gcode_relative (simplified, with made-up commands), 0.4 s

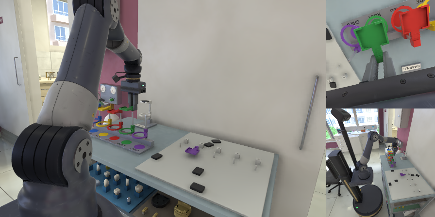R 531 222 169, 2 0 -100, -1 100 0, 13. Base. Camera -121 -366 383, 81 53 -24, 55 -83 4

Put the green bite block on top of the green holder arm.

G91 G1 X0.1 Y0.9 Z-13.8 A0.0 B0.0 C0.0 S0.3
